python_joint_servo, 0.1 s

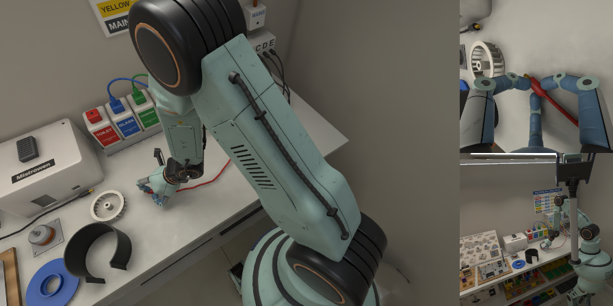R joints -18 39 131 137 33 3, 402 242 8, 32 52 -79, -42 -67 -61, 18, tips 0 -17 133, 15 7 133, -15 7 133. Torso joints 307. Base. Head -32 58. Camera 28 173 695, 45 -28 -85, -53 -85 0
arm.servo_j([-0.314, 0.679, 2.294, 2.398, 0.581, 0.054])
arm.gripper.move(0.018)
arm.move_thumb(0.000, -0.017, 0.133)
arm.move_index(0.015, 0.007, 0.133)
arm.move_middle(-0.015, 0.007, 0.133)
torso.move(0.307)
base.move(0.000, 0.000, 0.000)
head.move(-0.557, 1.011)

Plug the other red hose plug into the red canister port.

arm.servo_j([-0.314, 0.689, 2.291, 2.403, 0.588, 0.048])
arm.gripper.move(0.001)
arm.move_thumb(0.000, -0.014, 0.131)
arm.move_index(0.010, 0.005, 0.129)
arm.move_middle(-0.010, 0.006, 0.129)
